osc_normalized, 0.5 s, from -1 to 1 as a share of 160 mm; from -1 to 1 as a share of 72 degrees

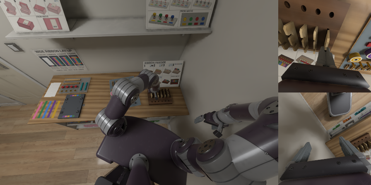R 276 -319 307, 0 0 -100, 0 100 0, 94. L 525 84 81, 31 15 -94, -42 91 1, 5. Base. Head 21 59. Camera 5 23 918, 48 19 -86, 36 -93 0

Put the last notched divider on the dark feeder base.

[-0.003, -0.001, 0.000, 0.000, 0.000, 0.000, -1.00, 0.011, 0.000, -0.080, -0.006, -0.001, -0.007, 1.00, 0.000, 0.000, 0.000, 0.000, 0.000]
